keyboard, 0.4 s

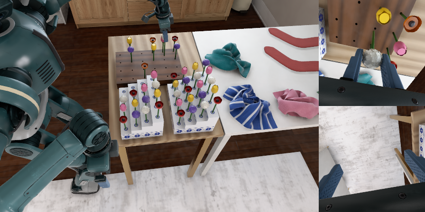R -129 627 223, 0 100 0, -12 0 99, 110. L 54 740 906, 15 99 1, -13 1 99, 32. Base. Camera 945, 3 83 56, 100 -3 0

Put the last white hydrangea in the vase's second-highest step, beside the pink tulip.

L> a30 r49 s64 x8
